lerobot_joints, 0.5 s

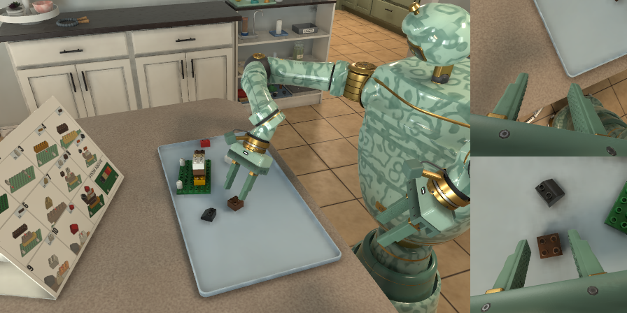R joints 103 48 -95 117 -140 84 36, 545 -173 59, 50 11 -86, 24 -97 1, 48. L joints 78 60 -37 134 -125 110 -12, 427 195 187, 40 -41 -82, -71 -71 0, 50. Torso joints 283. Base. Camera 923 513 707, -40 -72 -57, -88 48 0
{"right_j1.pos": 103.0, "right_j2.pos": 48.0, "right_j3.pos": -94.6, "right_j4.pos": 117.0, "right_j5.pos": -140.1, "right_j6.pos": 84.2, "right_j7.pos": 35.8, "right_grip.pos": 43, "left_j1.pos": 77.6, "left_j2.pos": 59.7, "left_j3.pos": -36.6, "left_j4.pos": 133.8, "left_j5.pos": -124.7, "left_j6.pos": 110.2, "left_j7.pos": -11.5, "left_grip.pos": 46, "t1.pos": 283.3, "forward.pos": 0.0, "left.pos": 0.0, "turn_left.pos": 0.0}

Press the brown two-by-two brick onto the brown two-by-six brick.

{"right_j1.pos": 101.3, "right_j2.pos": 47.4, "right_j3.pos": -95.1, "right_j4.pos": 116.6, "right_j5.pos": -141.8, "right_j6.pos": 83.3, "right_j7.pos": 37.2, "right_grip.pos": 43, "left_j1.pos": 77.5, "left_j2.pos": 59.7, "left_j3.pos": -36.6, "left_j4.pos": 133.8, "left_j5.pos": -124.7, "left_j6.pos": 110.1, "left_j7.pos": -11.6, "left_grip.pos": 46, "t1.pos": 283.3, "forward.pos": 0.0, "left.pos": 0.1, "turn_left.pos": 0.0}
